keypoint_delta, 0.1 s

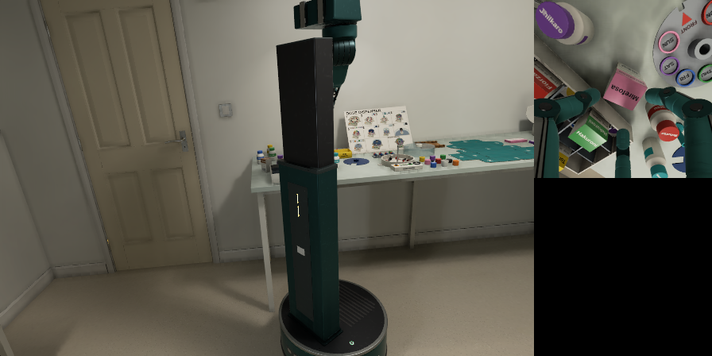R 163 434 1791, 0 100 0, 93 0 37, 64, tips 0 -40 153, 34 20 153, -35 20 153. Base. Camera 1396, -3 31 95, 100 9 0

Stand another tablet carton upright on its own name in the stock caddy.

R496499498504500501496500499t500500500i499500500m501500500 B524500525
